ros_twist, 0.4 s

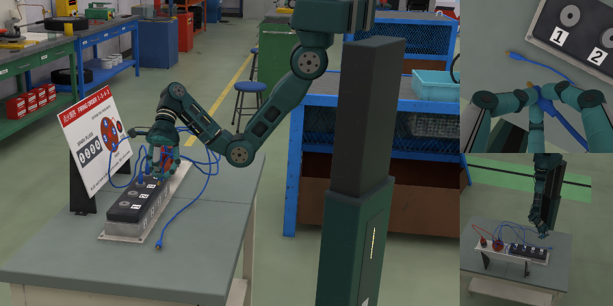R 375 309 1044, -6 18 -98, 42 -89 -19, 8, tips 0 -7 148, 13 8 151, -13 7 152. Base. Camera -704 1374 1659, 57 -74 -34, -79 -62 3

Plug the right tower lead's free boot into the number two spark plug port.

twist: {linear: {x: 0.227, y: 0.018, z: -0.046}, angular: {x: -1.02, y: -0.50, z: -0.25}}
gripper: {position: 0.000}
thumb: {thumb_x: 0.000, thumb_y: -0.003, thumb_z: 0.002}
index: {index_x: 0.000, index_y: 0.003, index_z: 0.000}
middle: {middle_x: 0.000, middle_y: 0.003, middle_z: 0.000}
cmd_vel: {linear: {x: 0.000, y: 0.000}, angular: {z: 0.000}}
